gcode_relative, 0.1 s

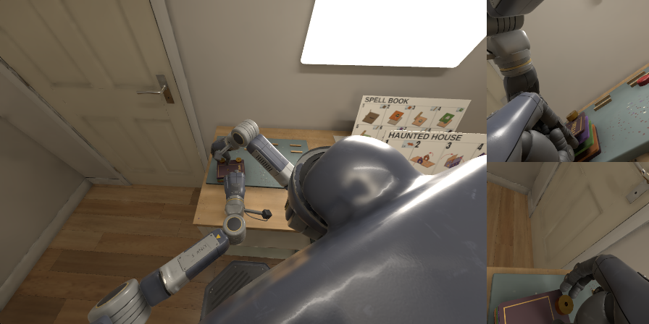R 486 -278 72, -1 0 -100, 98 18 -1, 35, tips 15 22 124, 24 72 126, 6 71 125, -10 40 66, -21 39 59. L 375 -281 52, 52 -44 -73, -56 47 -68, 0, tips 21 -44 80, 18 -47 124, 6 -43 74, -10 -40 66, -22 -39 60. Base. Head -41 52. Camera 89 -51 628, 46 -41 -79, -66 -75 0

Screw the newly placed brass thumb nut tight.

T1 G91 G1 X0.0 Y-0.8 Z-0.2 A-0.1 B0.1 C10.9 S36.0
T2 G91 G1 X0.0 Y0.0 Z0.0 A0.0 B0.0 C0.0 S0.2
